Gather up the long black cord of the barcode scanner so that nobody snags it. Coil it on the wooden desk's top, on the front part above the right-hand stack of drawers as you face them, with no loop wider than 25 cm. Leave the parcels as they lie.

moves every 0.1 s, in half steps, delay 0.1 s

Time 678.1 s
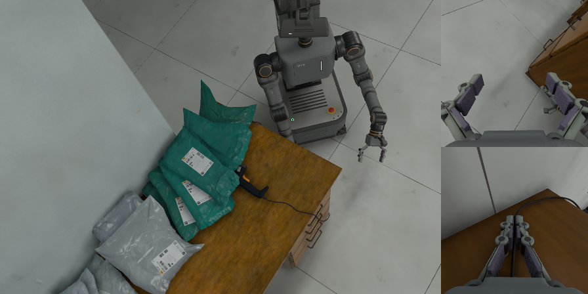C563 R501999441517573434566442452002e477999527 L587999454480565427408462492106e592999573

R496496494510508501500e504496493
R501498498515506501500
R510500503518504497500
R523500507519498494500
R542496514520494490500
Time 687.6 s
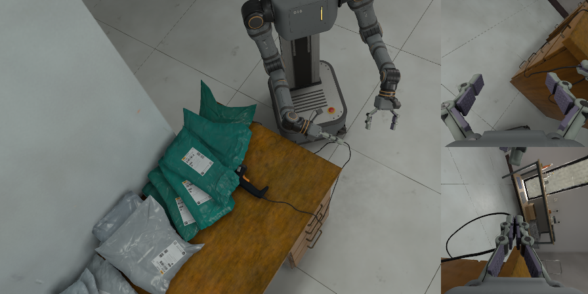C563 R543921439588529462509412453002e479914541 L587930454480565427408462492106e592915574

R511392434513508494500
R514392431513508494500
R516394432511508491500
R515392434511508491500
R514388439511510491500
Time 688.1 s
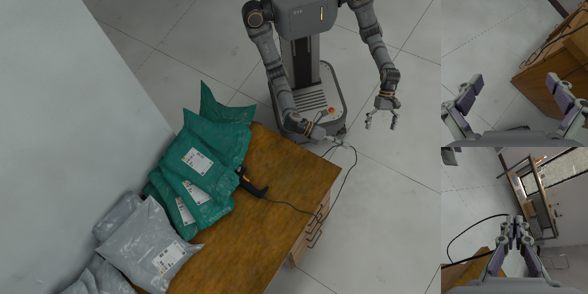C563 R546900425587529460502417444002e482908526 L587930454480565427408462492106e592915574

R512384445511510491500
R505382453513512492500
R496380461515514492500
R487378464517516493500
R479376468517518493500
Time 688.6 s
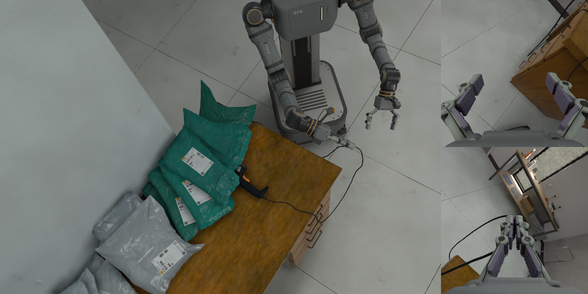C563 R547871413585529455491425435002e485893509 L587930454480565427408462492106e592915574

R473378468518520491500
R467382466518522491500
R457384463514524490500
R451386463511524491500
R442390464508526490500
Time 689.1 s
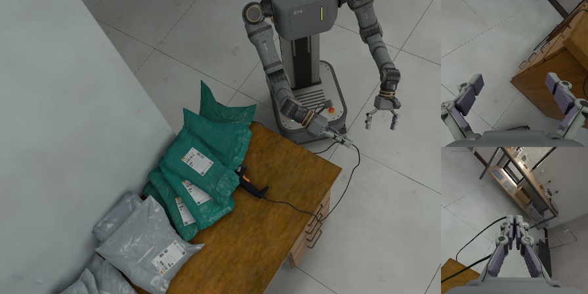C563 R540845404578530445475435429002e483879497 L587930454480565427408462492106e592915574

R437392467508528490500
R431392473506528489500
R428392481506528489500
R426396495504526489500
R424398509504522489500
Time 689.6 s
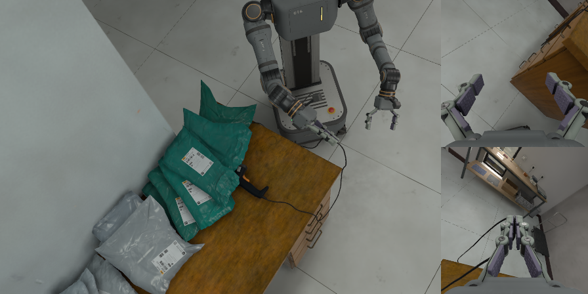C563 R525821398568527432456441432002e477867490 L587930454480565427408462492106e592915574

R422402525501518490500
R424404540499514491500
R427410556499510491500
R429414567498508493500
R433422577498508493500 L499496502
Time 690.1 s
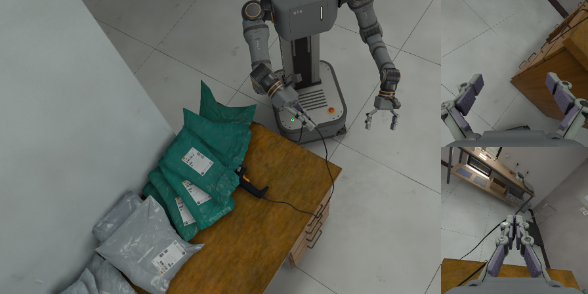C563 R508801407562523425444445438002e468860487 L587930454479565427408462492106e593915574

R435424582496508492500
R436428586496508492500
R435432588498506493500
R435434590498506493500
R435436590498506493500
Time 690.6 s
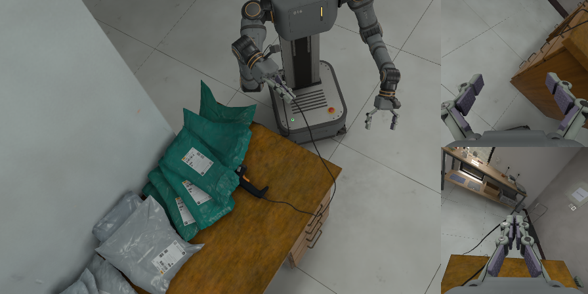C563 R493785425558517420437448443002e456854487 L587930454479565427408462492106e593915574

R435436590496506492500
R434436592496506492500
R437438595496506492500
R440442598496506492500
R449446603494506492500
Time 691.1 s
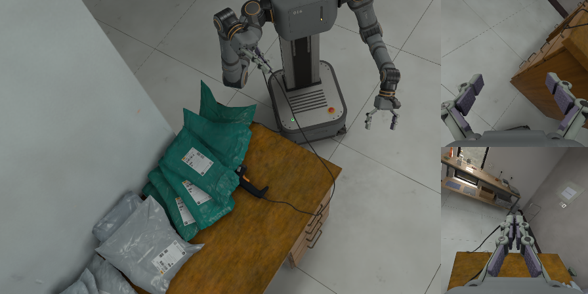C563 R478771446554511417431450448002e440845489 L587930454479565427408462492106e593915574

R459450606494506494500
R472456604495504496500
R481460595496504501500
R491470571497504503500
R495480547
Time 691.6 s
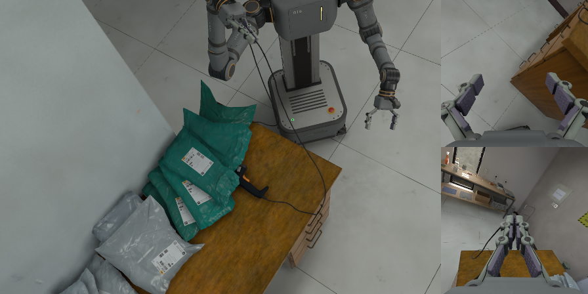C563 R471762466551507414427450453002e432837493 L587930454480565427408462492106e592915574

R501490523
hold
hold
hold
hold
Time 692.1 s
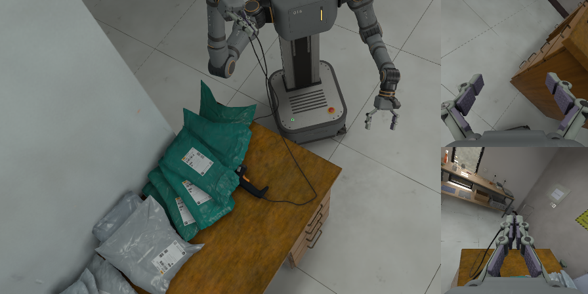C563 R471761469550507414427450453002e432833493 L587930454480565427408462492106e592915573

hold
R501498504
R500496506
hold
hold
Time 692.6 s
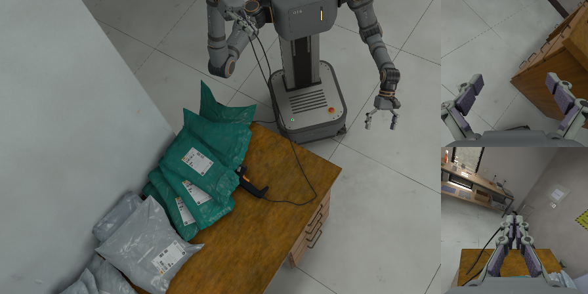C563 R471761470550507414427450453002e432832493 L587930454480565427408462492106e592915574

R501498503
hold
hold
hold
hold
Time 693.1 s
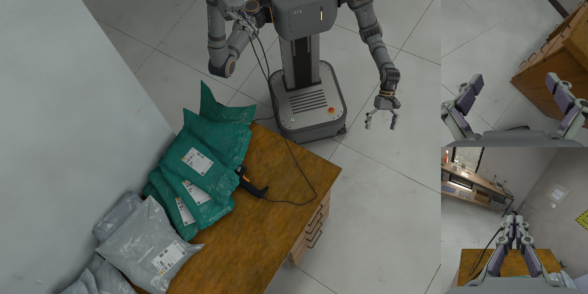C563 R471761470550507414427450453002e432832493 L587930454480565427408462492106e592915574

hold
hold
hold
hold
hold
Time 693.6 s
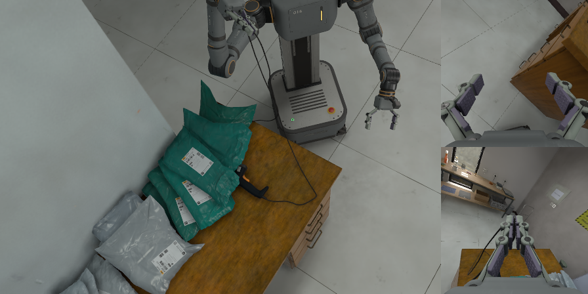C563 R471761470550507414427450453002e432832493 L587930454480565427408462492106e592915574

hold
hold
hold
hold
hold
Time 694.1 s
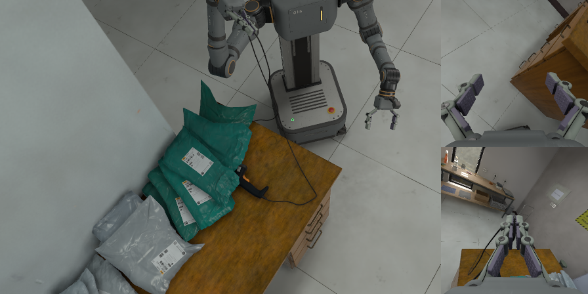C563 R471761470550507414427450453002e432832493 L587930454480565427408462492106e592915574

hold
hold
hold
hold
hold
